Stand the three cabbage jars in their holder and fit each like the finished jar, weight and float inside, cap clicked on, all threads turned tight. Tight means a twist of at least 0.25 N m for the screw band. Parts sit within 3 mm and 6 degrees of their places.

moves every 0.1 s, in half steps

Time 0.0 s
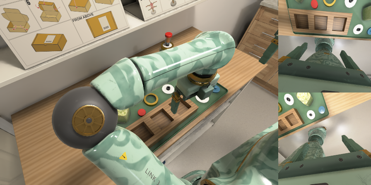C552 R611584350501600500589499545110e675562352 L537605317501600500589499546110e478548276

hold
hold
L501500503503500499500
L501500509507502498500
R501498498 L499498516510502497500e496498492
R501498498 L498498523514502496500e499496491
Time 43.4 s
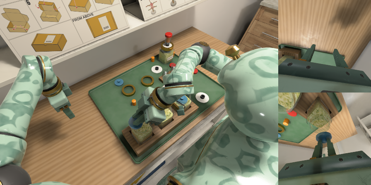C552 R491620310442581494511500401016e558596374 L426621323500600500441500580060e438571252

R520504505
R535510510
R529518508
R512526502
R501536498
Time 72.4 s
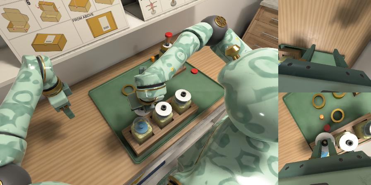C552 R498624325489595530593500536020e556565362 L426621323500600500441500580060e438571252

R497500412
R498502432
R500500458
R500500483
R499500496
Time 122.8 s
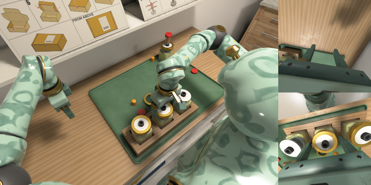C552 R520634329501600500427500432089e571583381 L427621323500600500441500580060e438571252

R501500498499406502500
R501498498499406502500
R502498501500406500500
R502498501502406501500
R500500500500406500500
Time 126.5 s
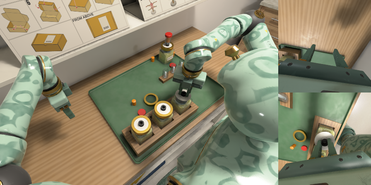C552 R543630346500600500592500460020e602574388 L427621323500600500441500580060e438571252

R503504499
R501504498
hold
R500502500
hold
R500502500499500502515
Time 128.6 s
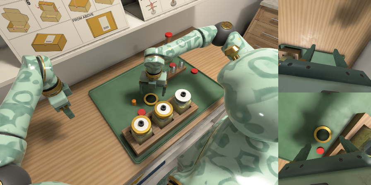C552 R511649361500600500599499483095e579582384 L426621323500600500441500580060e438571252

R490552511501494503500
R496526505
R498508499
R501500498500500500500
hold
hold
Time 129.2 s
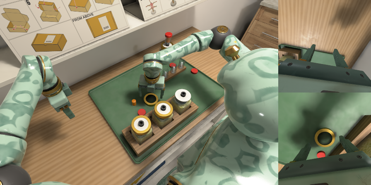C552 R509654362500600500599500485095e577586385 L427621323500600500441500580060e438571252

R500500500
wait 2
R503522499
R503542499500500500490
R502542501
R502530501
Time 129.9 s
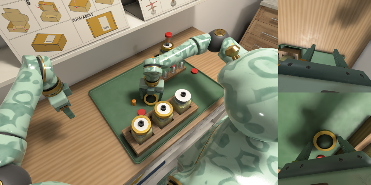C552 R510661362500600500599500485085e577590385 L426621323500600500441500580060e438571252

R501516498
R501504498
hold
R502498501500500500460
R500498500500500500460
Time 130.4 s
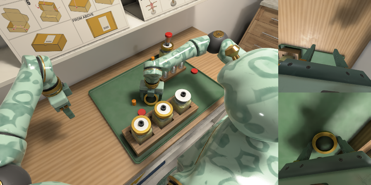C552 R510663362500600500599500485079e577592385 L427621323500600500441500580060e438571252

R500500500500500500490
R501500498500500500490
R503492499500500500490
R512462496
R524428491
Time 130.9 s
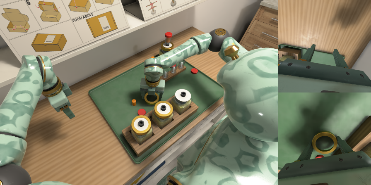C552 R511660362500600500599500485076e578589385 L426621323500600500441500580060e438571252

R534408486
R539400484
R542396483
R543396479
R545398475
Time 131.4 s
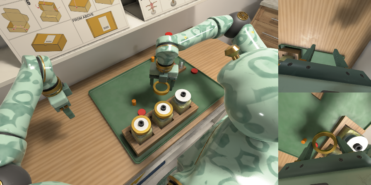C552 R522630357499600500599501485076e588574385 L426621323500600500441500580060e438571252

R550408471
R566454462
R578500457
R578520464
R566522474
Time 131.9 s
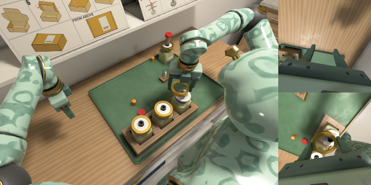C552 R540624348499600500599501485076e600569386 L427621323500600500441500580060e438571252

R539514484
R518506491
hold
hold
hold
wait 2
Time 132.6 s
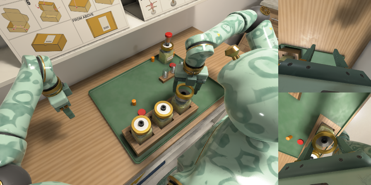C552 R543626346500600500599500485076e604570386 L427621323500600500441500580060e438571252

R500514500
R498530499
R498534499
R500530500
R500518500
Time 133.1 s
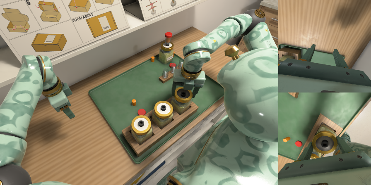C552 R543632346500600500599500485076e602574388 L426621323500600500441500580060e438571252

R501506498
hold
hold
R501504498500542500500
R501504498500582500500
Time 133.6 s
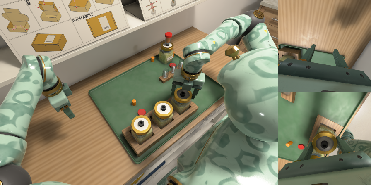C552 R543633346500600500594500465076e602574388 L427621323500600500441500580060e438571252

R501504498500598500500
R501504498500600500500
R501504498500600500500
R501504498500600500500
R500504500498600499500
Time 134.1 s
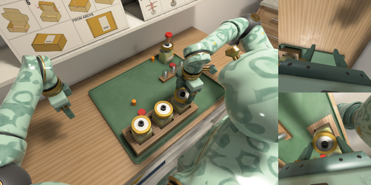C552 R543633346500600500528500404076e602578389 L427621322500600500441500580060e438571252

R500504500498602499500
R500504500500600500500
R499504502500600500500
R499504502498600499500
R499504502500600500500
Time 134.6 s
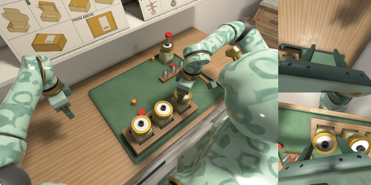C552 R543633346501600500440501420076e600582390 L427621322500600500441500580060e438571252

R501504504500600500500
R501504504499602502500
R501504504500602500500
R501504504500600500500
R502504505500600500500
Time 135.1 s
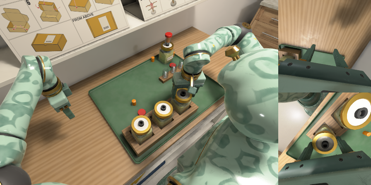C552 R543633346500600500400500501076e599587391 L426621322500600500441500580060e438571252

R502504505500600500500
R502506505501602498500e491530501
R503506503501602498500
R503506503501602498500
R503506503501594498513
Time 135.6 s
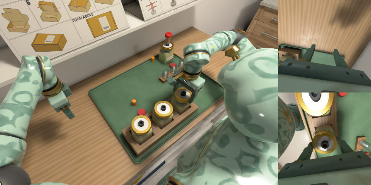C552 R543633346500600499442500581079e598594391 L426621322500600500441500580060e438571252

R504506501500558500500
hold
R501498498500504500500
R501498498500494500500
R500498500502456501500
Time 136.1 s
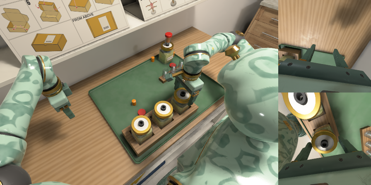C552 R543634346500600499455500589089e598596391 L427621323500600500441500580060e438571252

R502500501502416501500
R500500500500398500500
R501498498500396500500
R501498498500398500500
R500498500500396500500
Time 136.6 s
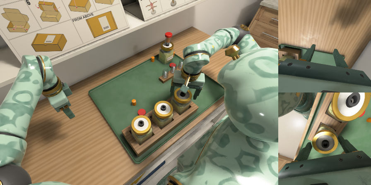C552 R543634346500600500401500511089e599590391 L427621323500600500441500580060e438571252

R500500500502398501500
R500500500502398501500
R503498499500396500500
R503498499500396500500
R500498500499394502500
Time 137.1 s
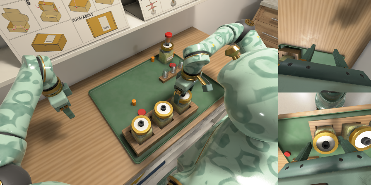C552 R543634346500600500435500424089e600584390 L427621323500600500441500580060e438571252

R500498500499396502500
R501500498500396500500
R501500498500396500500
R500500500500398500500
R500498500502398501500
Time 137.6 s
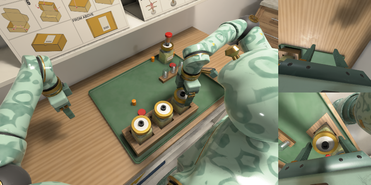C552 R543634346500600500527500404089e602579389 L427621323500600500441500580060e438571252

R501498498500396500500
R501498498500396500500
R500500500500396500500
R502500501500396500500
R500498500500394500500
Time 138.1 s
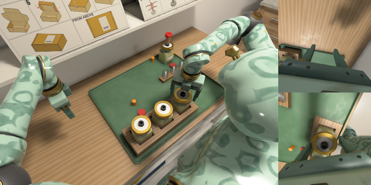C552 R543634346500600500595500470089e602575388 L427621323500600500441500580060e438571252

R501498498500396500500
R501500498500398500500
R503500499500404500500
R501498498500440500500
R500498500500478500500
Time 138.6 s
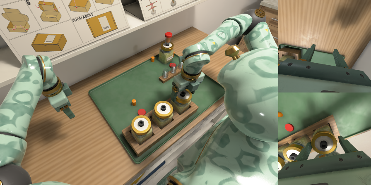C552 R543634346500600500591500542089e603573387 L427621323500600500441500580060e438571252

hold
hold
R501500498500458500500
R501500498500414500500
R501498498502398501500
